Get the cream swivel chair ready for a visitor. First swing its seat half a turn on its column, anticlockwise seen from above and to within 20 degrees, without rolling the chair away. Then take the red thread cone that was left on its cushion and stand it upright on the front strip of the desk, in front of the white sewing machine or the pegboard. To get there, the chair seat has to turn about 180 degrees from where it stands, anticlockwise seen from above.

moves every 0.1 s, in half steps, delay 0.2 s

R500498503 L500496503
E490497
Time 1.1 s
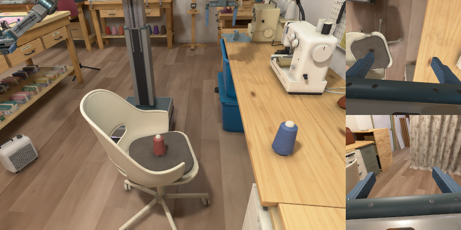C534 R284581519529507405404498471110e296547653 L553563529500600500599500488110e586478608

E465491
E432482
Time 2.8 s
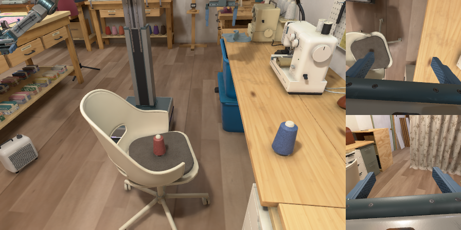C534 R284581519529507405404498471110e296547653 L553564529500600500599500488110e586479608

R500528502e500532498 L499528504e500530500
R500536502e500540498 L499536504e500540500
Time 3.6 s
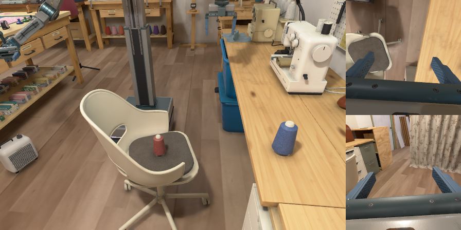C534 R283594519529507405404498471110e296561652 L553576529500600500599500488110e586497610

R500556502e502558499 L501556502e500566502
R500554502e500558498 L499554504e500560500
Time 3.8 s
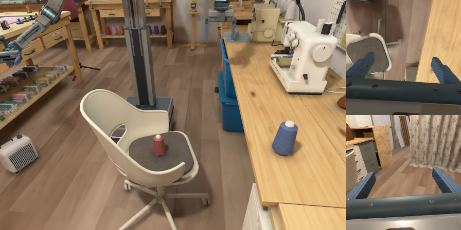C534 R284599519529507405404498471110e297566652 L553582529500600500599500488110e586505611

R500556502e500558498 L499554504e500562502
R500552502e500556498 L499552504e500556500
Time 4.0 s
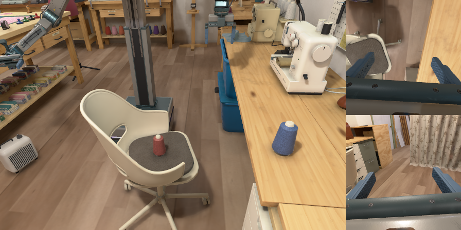C534 R284604519529507405404498471110e297570652 L553587529500600500599500488110e586510611

R500552502e500556500 L500550502e500554500
R500552502e500556498 L500552502e500556500
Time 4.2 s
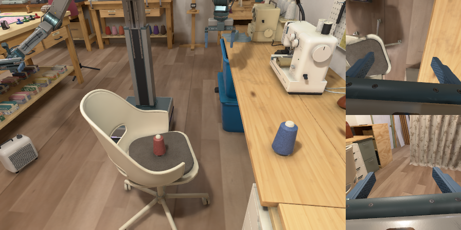C534 R284609519529507405404498471110e297575652 L553591529500600500599500488110e586514611

R500552502e500556500 L500552502e500556500
R500556502e502558499 L500556502e500564502
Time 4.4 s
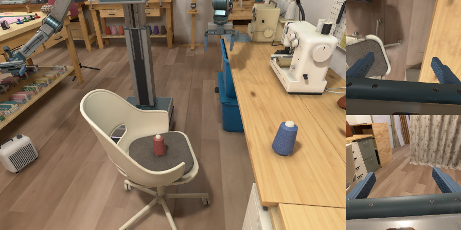C534 R284613519529507405404498471110e296579652 L553595529500600500599500488110e586518610

R500554502e500558498 L501554502e500558500
R500554502e500558498 L501554502e500556500
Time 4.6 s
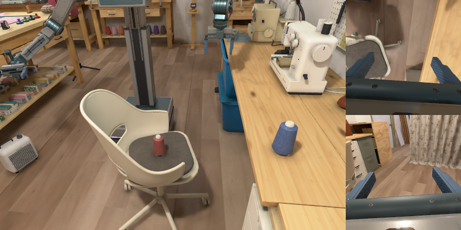C534 R284617519529507405404498471110e296584652 L553600529500600500599500488110e586523611

R500556502e500558498 L501554502e500560500
R500554502e500558498 L500554502e500558500
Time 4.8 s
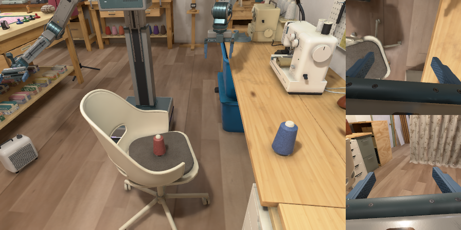C534 R284622519529507405404498471110e296588652 L553605529500600500599500488110e586527610

R500558502e502560499 L500556502e500566502
R500554500e500558498 L500554502e500558500
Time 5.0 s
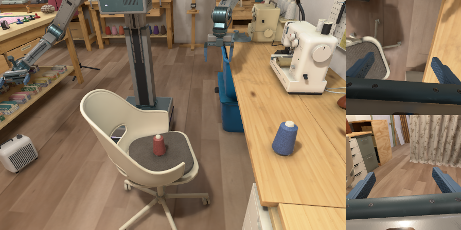C534 R283627519529507405404498471110e296593652 L553609529500600500599500488110e586532611

R500556502e502560499 L499556504e500562502
R500554502e500558498 L500554502e500558500
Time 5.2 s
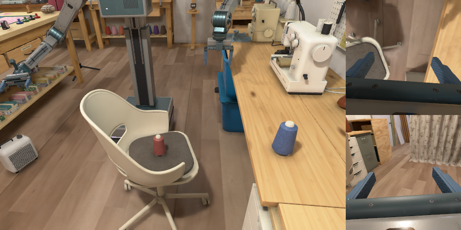C534 R283631519529507405404498471110e296598652 L553614529500600500599500488110e586537611

R500556502e500558500 L500554502e500558500
R500556502e500560500 L500556502e500558500
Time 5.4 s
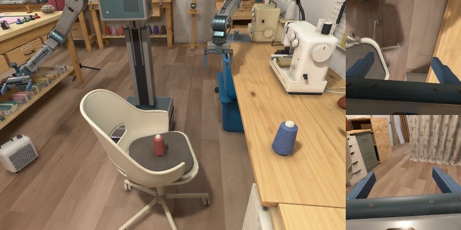C534 R283636519529507405404498471110e296602652 L553618529500600500599500488110e586541611

R500558502e502562499 L500558502e500566502
R500558502e502560499 L500558502e500564502
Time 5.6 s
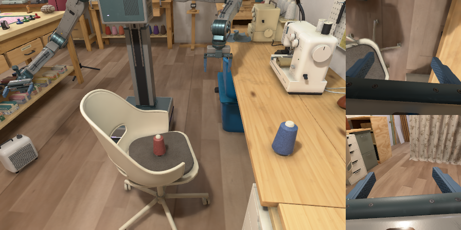C534 R283640519529507405404498471110e296607652 L553623529500600500599500488110e586546610

R501556502e500560498 L501556502e500558500
R502556500e500560498 L501554502e500558500
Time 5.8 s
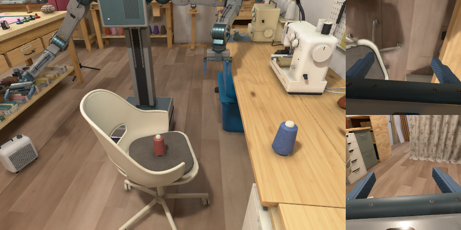C534 R283645519529507405404498471110e296612652 L553628529500600500599500488110e586551611

R500556500e500558498 L501554502e500558500
R500554502e500558498 L500554502e500556500
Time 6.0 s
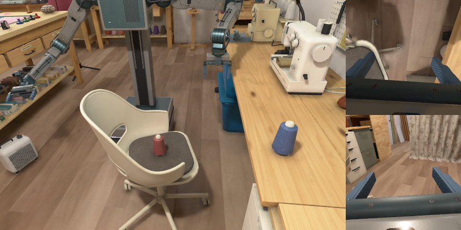C534 R284650519529507405404498471110e296617652 L553633529500600500599500488110e586555610

R500556502e500558498 L500556502e500562502
R500554502e500558500 L500554502e500556500
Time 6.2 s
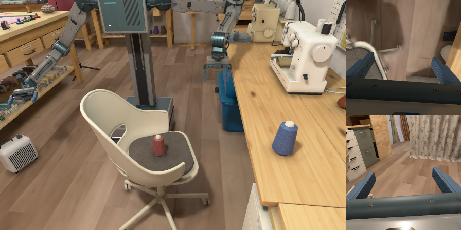C534 R284655519529507405404498471110e296621652 L553637529500600500599500488110e586560610

R500554502e500558500 L500554502e500554500
R500550502e498556501 L500550502e501538494
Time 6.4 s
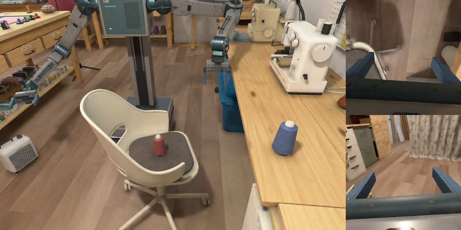C534 R284659519529507405404498471110e296626652 L553642529500600500599500488110e586565610

R500546502e495554503 L500546502e502500482
R500538502e495546503 L500538502e502494484
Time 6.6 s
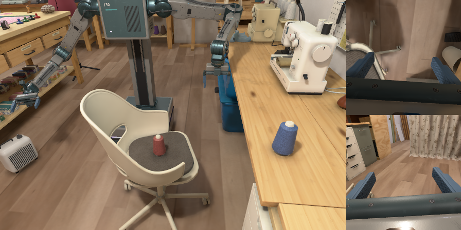C534 R284664519529507405404498471110e296630652 L553646529500600500599500488110e586568610

R500528500e498534501 L500528502e500498490
R500518500 L499518504e501510496
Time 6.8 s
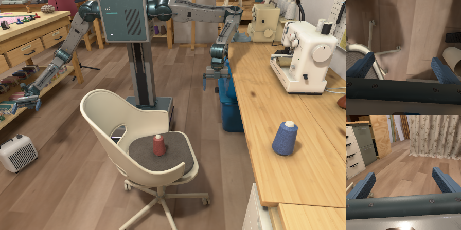C534 R284668519529507405404498471110e296634653 L553650529500600500599500488110e586567609

hold
hold
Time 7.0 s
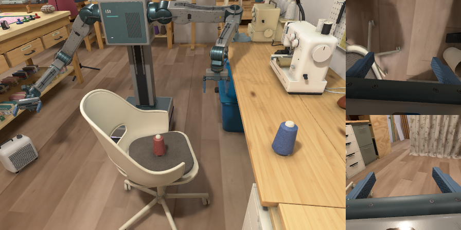C534 R284670519529507405404498471110e295637653 L553653529500600500599500488110e586568608

hold
hold
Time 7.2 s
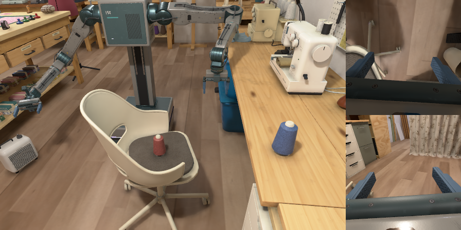C534 R284671519529507405404498471110e296637653 L553653529500600500599500488110e586568608

R500500502
hold
L500498502500500500460
